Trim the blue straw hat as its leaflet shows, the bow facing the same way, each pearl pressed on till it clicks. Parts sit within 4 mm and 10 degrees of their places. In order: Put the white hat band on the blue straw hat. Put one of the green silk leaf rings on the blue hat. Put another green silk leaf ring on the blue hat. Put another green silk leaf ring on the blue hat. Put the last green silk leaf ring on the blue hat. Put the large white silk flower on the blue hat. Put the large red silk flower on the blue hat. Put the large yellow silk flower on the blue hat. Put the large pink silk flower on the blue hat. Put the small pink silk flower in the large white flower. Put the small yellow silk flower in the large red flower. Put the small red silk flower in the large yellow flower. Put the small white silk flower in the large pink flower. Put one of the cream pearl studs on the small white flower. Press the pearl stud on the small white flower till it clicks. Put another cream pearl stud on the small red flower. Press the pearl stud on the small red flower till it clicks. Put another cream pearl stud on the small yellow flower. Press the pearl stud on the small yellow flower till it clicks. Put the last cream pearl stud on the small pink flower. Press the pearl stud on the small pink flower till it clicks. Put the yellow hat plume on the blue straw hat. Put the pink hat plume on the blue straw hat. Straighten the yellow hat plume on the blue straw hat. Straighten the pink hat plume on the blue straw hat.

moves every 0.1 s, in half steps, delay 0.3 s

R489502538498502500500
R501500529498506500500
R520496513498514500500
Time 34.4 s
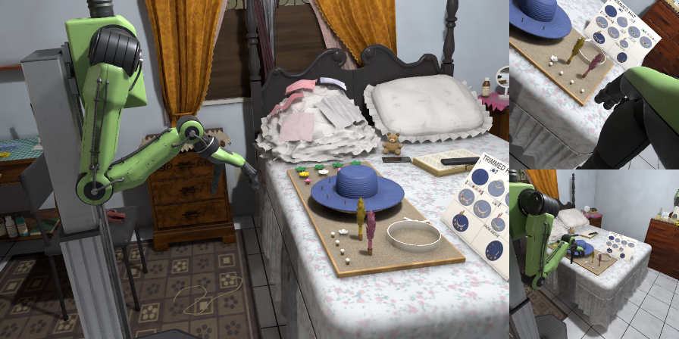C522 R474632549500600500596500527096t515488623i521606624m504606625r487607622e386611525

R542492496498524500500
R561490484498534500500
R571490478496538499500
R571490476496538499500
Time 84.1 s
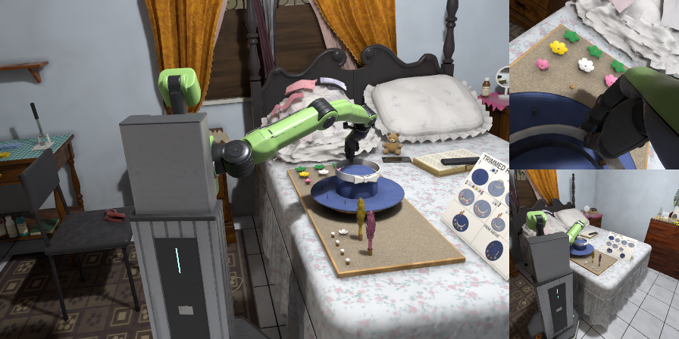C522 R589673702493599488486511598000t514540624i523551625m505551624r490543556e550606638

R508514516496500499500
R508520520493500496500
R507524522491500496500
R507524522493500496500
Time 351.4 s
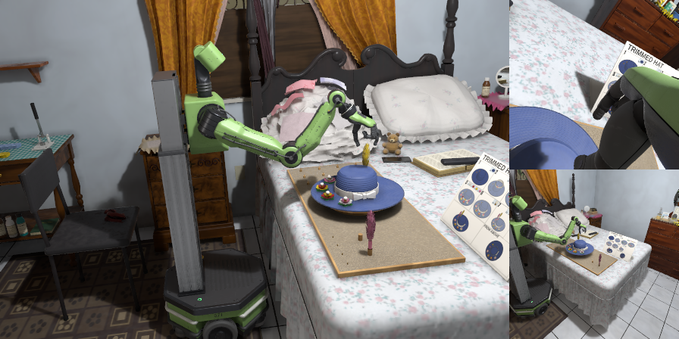C522 R600649677507600499597493475033t515514624i515580625m507544574r490540566e525657679

R479516386497534495500
R479516386497534497500
R477516386497534497500
R477518388497534497500
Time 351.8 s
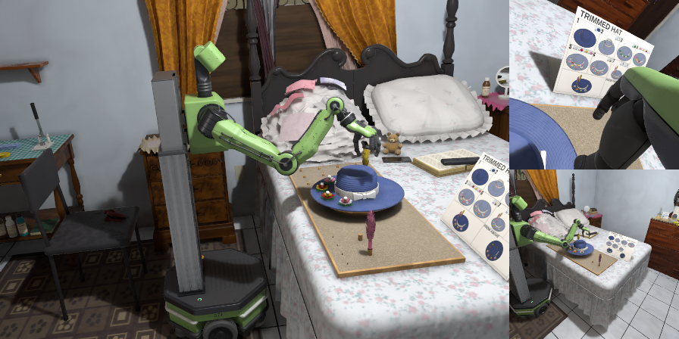C522 R596652654509600496587490452033t515514624i515580625m507544574r490540566e520660665

R477518386497532497500
R479516388497532497500
R479516388497530497500
R479518388497528497500
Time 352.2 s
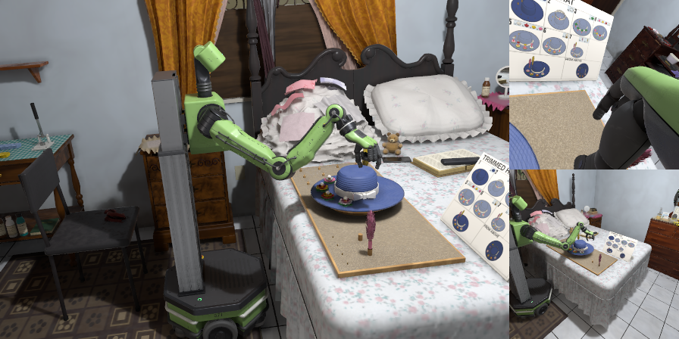C522 R591655631509599492573488432033t515514624i515580625m507544574r490540566e514660652

R479520388497526497500
R479524390497524497500
R478530392496522499500
R480544401496520499500
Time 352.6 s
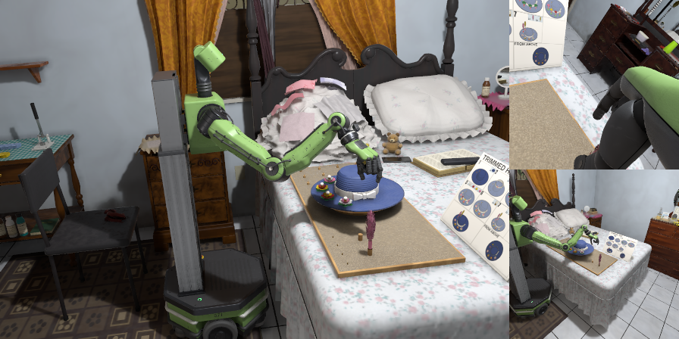C522 R587658608509599488557485419033t515514624i515580625m507544574r490540566e509657641

R484558412498516500500
R489572444498512500500
R493578476
R499570498
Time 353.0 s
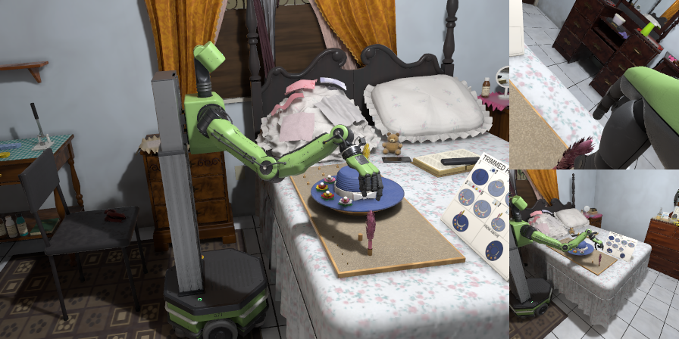C522 R583665586507599485544483412033t515514624i515580625m507544574r490540566e504654634

R500552502
R500528502
R500512502
hold
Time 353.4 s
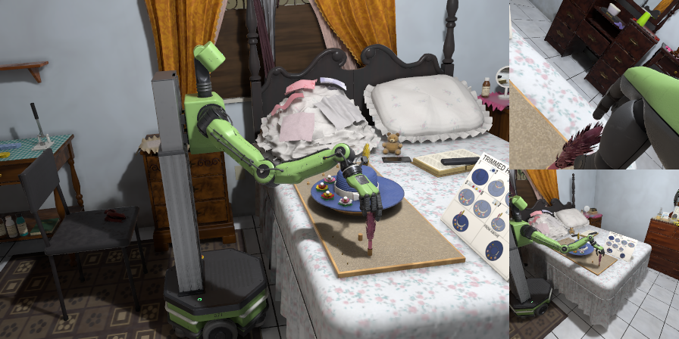C522 R582679581507599484540483410033t515514624i515580625m507544574r490540566e501657633

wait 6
R500500500t500508500i500494500
Rt500513500i500488500
Ri500488500
Rt500510500i501489500
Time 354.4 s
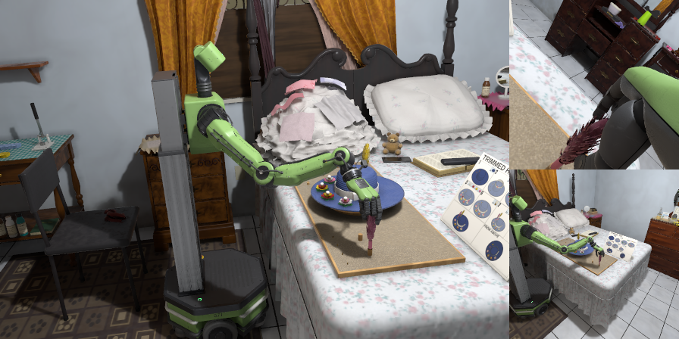C522 R582682581507598484540483410033t515514624i515580625m507544574r490540566e500659633

Rt500509500i501489500
Rt500508500i501491500
Rt500502500i499500500
Rt500502499i500497499r500500499
